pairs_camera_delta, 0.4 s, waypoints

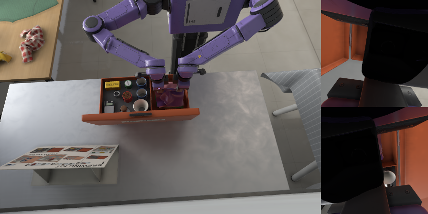R -2 -85 1076, 8 38 92, 6 92 -38, 3. L 95 -91 1077, -8 38 92, -6 -92 38, 2. Base. Camera 1111, -1 -40 -92

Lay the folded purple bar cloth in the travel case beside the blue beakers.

R: position x=-4 y=-27 z=+86 rotation rx=-2.6 ry=+0.1 rz=-0.2 grip=-2 | L: position x=-3 y=-28 z=+86 rotation rx=-2.6 ry=+0.4 rz=+0.0 grip=-2 | base forward=+0 left=+0 turn_left=+0.0
